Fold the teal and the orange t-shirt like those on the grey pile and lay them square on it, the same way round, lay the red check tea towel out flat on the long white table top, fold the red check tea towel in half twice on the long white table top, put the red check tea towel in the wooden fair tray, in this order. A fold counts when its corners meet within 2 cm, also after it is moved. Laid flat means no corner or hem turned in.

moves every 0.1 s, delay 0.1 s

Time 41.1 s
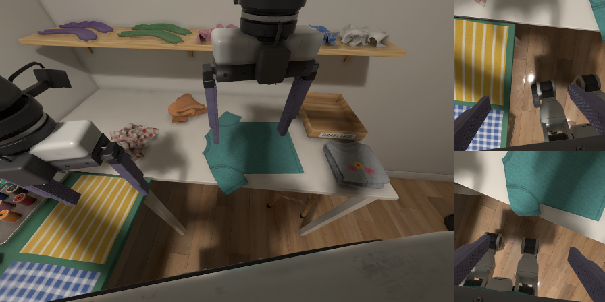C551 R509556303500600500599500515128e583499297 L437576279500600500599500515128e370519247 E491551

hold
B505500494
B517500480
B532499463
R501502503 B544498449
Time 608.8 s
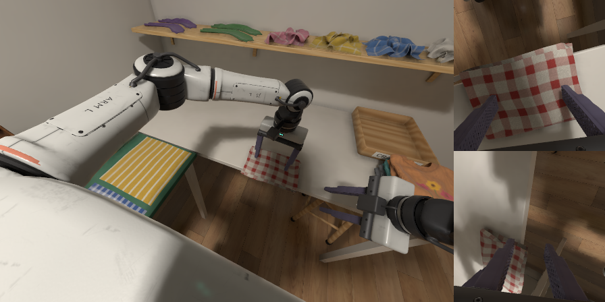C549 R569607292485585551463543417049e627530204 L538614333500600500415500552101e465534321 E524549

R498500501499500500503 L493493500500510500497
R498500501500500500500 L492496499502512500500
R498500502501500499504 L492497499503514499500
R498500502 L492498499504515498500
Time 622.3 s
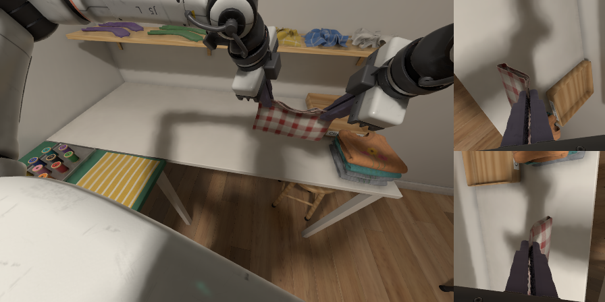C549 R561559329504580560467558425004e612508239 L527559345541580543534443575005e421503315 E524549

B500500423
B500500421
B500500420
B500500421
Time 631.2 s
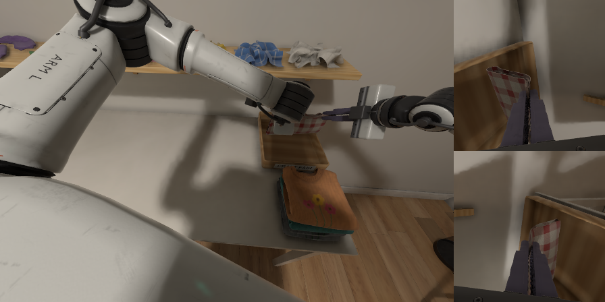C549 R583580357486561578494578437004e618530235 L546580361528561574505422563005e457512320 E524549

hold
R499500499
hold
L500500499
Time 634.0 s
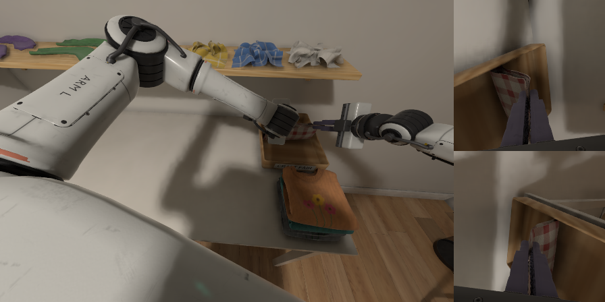C549 R583596362486563577495577436004e615537240 L546595365528562573505423564005e459522322 E524549

R499511485491500501500e500493501 L499512485491500501500e501497499
R498512486490500501500 L499512487491500501500e499500500
R498513487489499501500 L499512487490500501500
R499513488489500501500 L499513488489499501500
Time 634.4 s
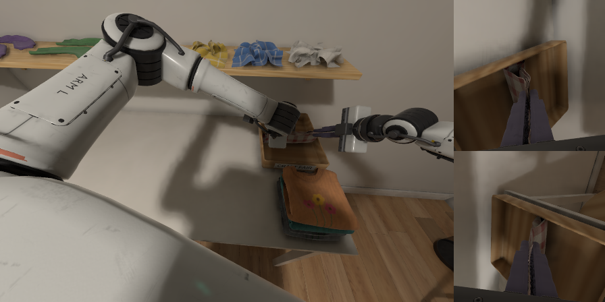C549 R583600355485572568493567426004e616534240 L546600359527572564507432573005e459521322 E524549

R499514488489500500500 L499514488489500501500
R499514488490500500500 L499514488489500501500
R498514489490500501500 L499513489490500501500
R499514490490500501500 L499513490491500501500
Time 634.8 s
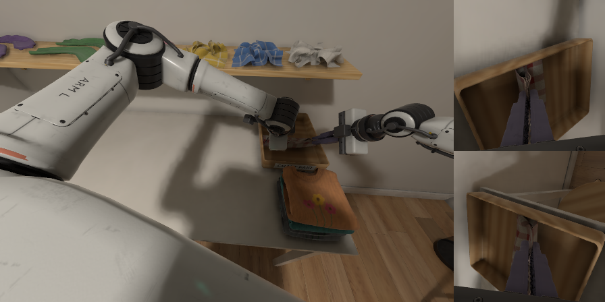C549 R582606350484582555493555417004e614534243 L545606353525582551507445583005e458524322 E524549

R499513491490500501500 L498514491491500501500
R499512491491500501500 L499513492491500500500
R500512492492500500500 L500512492491500500500
R500511494493500500500 L499511493492500501500
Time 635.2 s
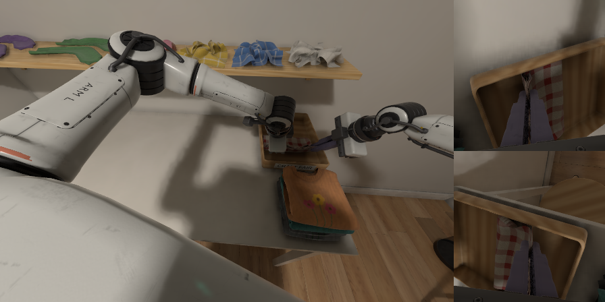C549 R582612346483589543492542410004e612535246 L545612349524588540508457590005e457527323 E524549

R499510494494500501500 L499509494494500501500
R499508495495500501500 L500508495495500500500
R500507496495500500500 L500507496495500500500
R500506497495500500500 L499506497496500500500
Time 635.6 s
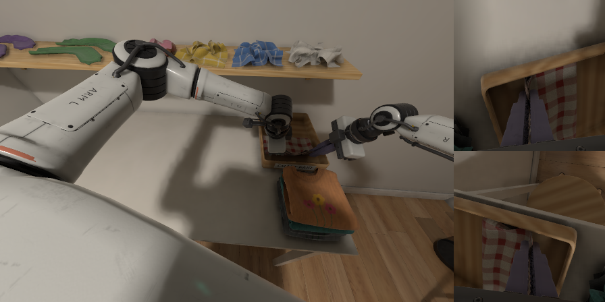C549 R582616343482592534492533406004e609537249 L545616347524592531508467594005e457530323 E524549

R500506497496500500500 L500506497496500501500
R500505498497500500500 L500505497496500501500
R500504498497500500500 L500504498497500500500
L499504499498500500500
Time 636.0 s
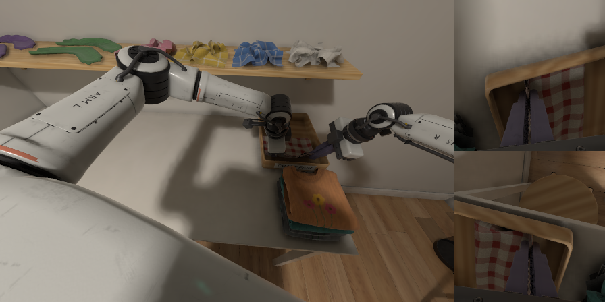C549 R582618342482594529492528404005e607538251 L545618345523594525508473596005e458532323 E524549

R500501500499500500500
hold
hold
hold
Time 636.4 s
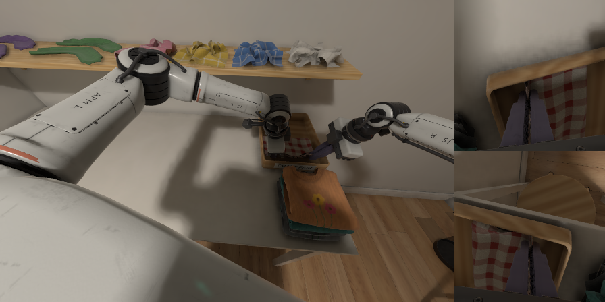C549 R582619342482594527492526404005e607538252 L544619345523594523508474596005e458532323 E524549

hold
R500501500
hold
hold
R501501500500500500511 L500501501500500500511
hold
R500501500
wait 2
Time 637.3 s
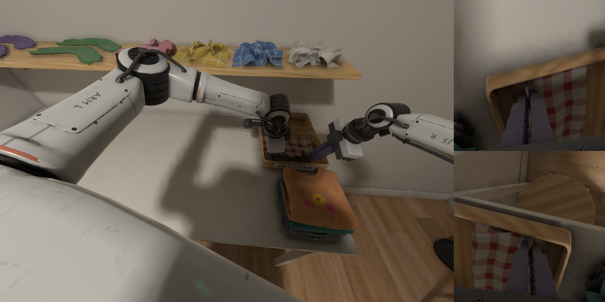C549 R582619342482594527492526404010e607538251 L545619345523594523508474596005e457532323 E524549

hold
R500499500500500500512 L500499500500500500512
R500498501 L500498500
R500497500 L500497500
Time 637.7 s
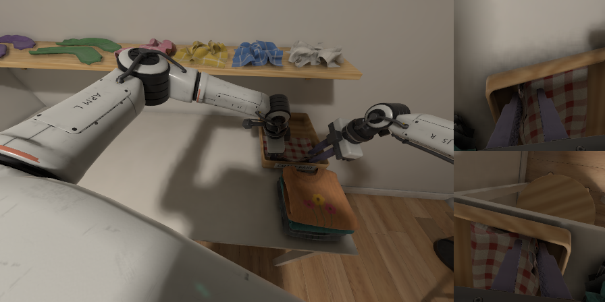C549 R582619342482594527492526404028e607538251 L544619345523594523508474596028e457533323 E524549

R500497499 L500497500
R500497499 L500496500
R500496500 L500496500
R500495500499500500503 L500495499500500500503
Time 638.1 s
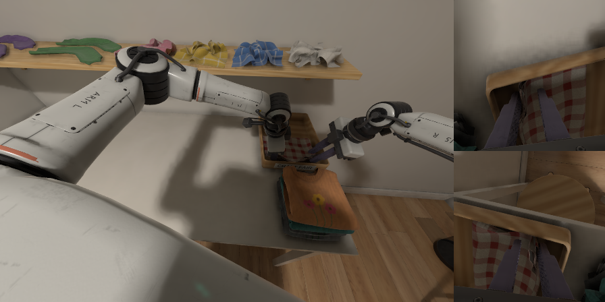C549 R582618342482594527492526404028e607538251 L544618345523594523508474596028e457532323 E524549

R500494500 L500494499499500500500
R499492500499500500507 L500492499499500500507
R500490499 L500491500
R500488498499500500507 L500488499499500500505
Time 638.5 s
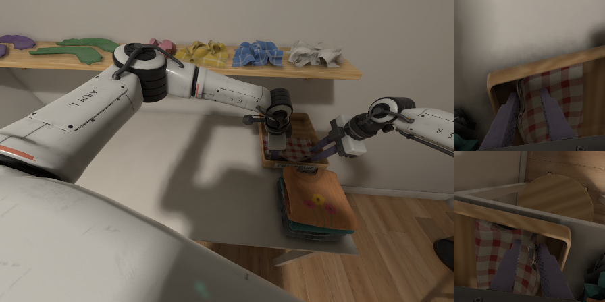C549 R582615342482595526492525404033e607536252 L544615345523595522508475596035e457531323 E524549

R500486497 L500485497
R499483496499500501505 L499483495499500501504
R500482494 L499483494499500501500
R500483492498500500503 L499483493498500500504
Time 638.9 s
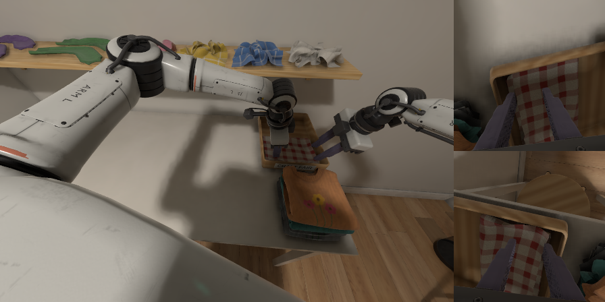C549 R582609340481595525491524403045e608533251 L544609344523595521508476597044e456527323 E524549

R499484492 L500484493
R499485493 L499486493499500500500
R499488493499500500500 L500488493
R500490494 L500490493
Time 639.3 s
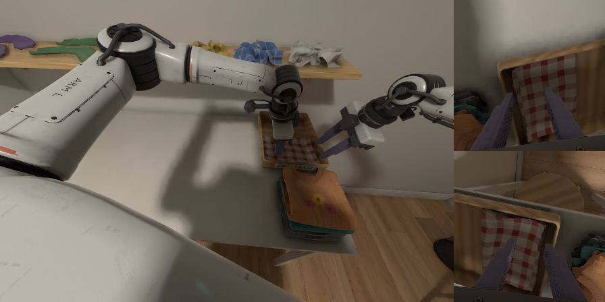C549 R581602337481595523492522403048e609529248 L544602341523595520508478597048e455524323 E524549

R499492494 L499491494499500500500
R500494496499500500503 L499494496499500500503
R500497498 L500497498
hold
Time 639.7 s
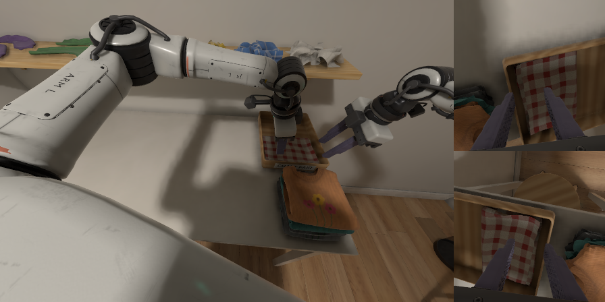C549 R581598335481596522491521403048e610527247 L544598338523596519508479597048e454522323 E524549

R500500500
hold
hold
hold
R501496497e501494497 L498496498e500492499
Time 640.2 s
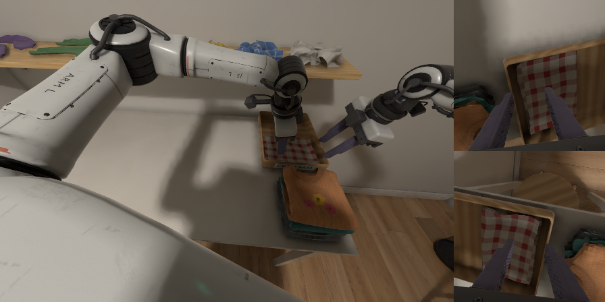C549 R581598335481596522491521403051e610527247 L544598338523596519508479597051e454522323 E524549

R501491494500501500507 L496491495500501501506e497491499
R502486491 L494486493e497491499
R503485490499502499512 L493485492499501501512
R503484487499502499500 L491484490499502501500
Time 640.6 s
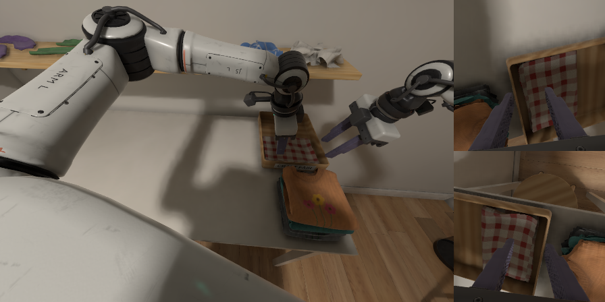C549 R582595332482596522490521403051e612524245 L542594336522596519509479597051e453519323 E524549

R503483485499502499518 L489483489499502501518
R504483482499502499500 L487483487499501502500
R505484480499502499511 L485484487500501502511
R505485478499503499500 L483486486499503502500
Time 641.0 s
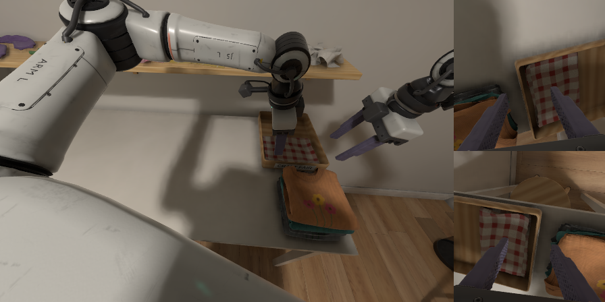C549 R583587326484596522488520403069e615520239 L538587331521596517512480597069e449514322 E524549

R505487476498504498512 L482486485499504503512
R506487474497504498500 L479488484499504503500
R507488471497504498512 L478488484499503503511
R507489470498505498500 L476489483499503503500
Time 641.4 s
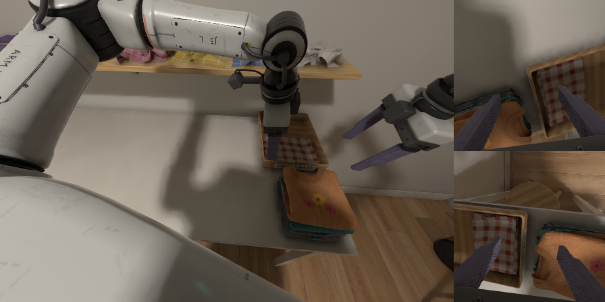C549 R586581315488597520483518403092e618517231 L529581325519597515518481597092e442511321 E524549

R508490469498505498510 L475490483499504503511
R508492469498504498500 L475492483498504503500
R507493470498504499508e506496476 L475493484498503503508
R507494471497504499500 L476494485499503502500
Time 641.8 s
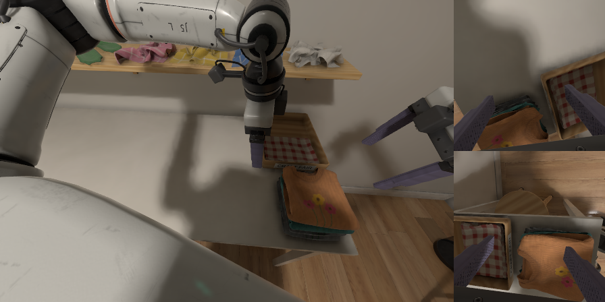C549 R589577302492598519477517404114e622515220 L519576317516598513524484596114e434508320 E524549

R506496473498503499506 L477496486499503502506
R505497476498502499500 L480497488499502502500
R505498480498502499500 L484497490499502502500
R503499489 L491499494
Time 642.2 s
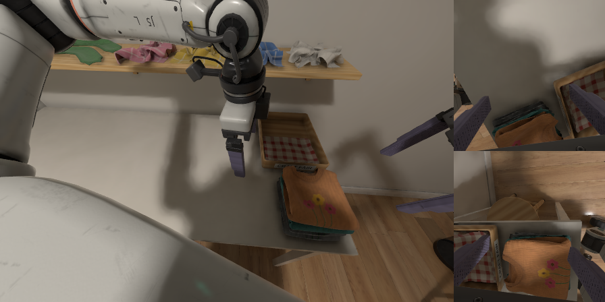C549 R592575290495598517472515405128e624515210 L509575311514598511528485595128e426507319 E524549

R501500497
R500500500
hold
hold
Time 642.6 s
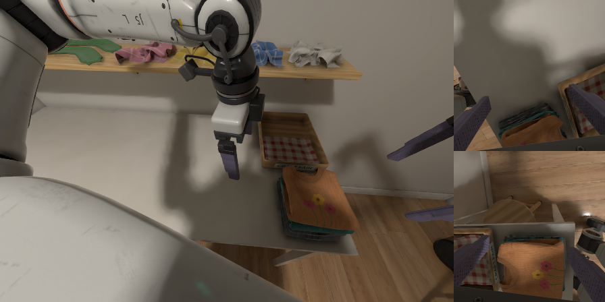C549 R593575287496599516471514405128e625516208 L507574310513599511529486595128e425507319 E524549

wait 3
R499499500
hold
R500500500
hold
